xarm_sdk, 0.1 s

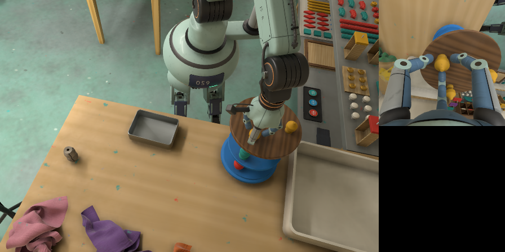R 460 53 282, 1 2 -100, -81 58 0, 39, tips 0 -28 147, 24 14 146, -24 14 146. Base. Camera 828 -226 962, -51 12 -85, 13 99 6
arm.set_servo_cartesian([460.3, 52.9, 281.5, -179.9, 1.2, -125.8])
arm.set_gripper_position(236)
arm.move_thumb(0.0, -27.8, 146.6)
arm.move_index(24.0, 13.5, 146.5)
arm.move_middle(-23.8, 14.3, 146.3)
base.move(0.0, 0.0, 0.0)

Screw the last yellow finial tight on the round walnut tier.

arm.set_servo_cartesian([460.3, 53.1, 281.7, -179.9, 1.2, -109.3])
arm.move_thumb(0.0, -27.3, 146.5)
arm.move_index(23.5, 12.8, 146.4)
arm.move_middle(-23.8, 14.4, 146.2)
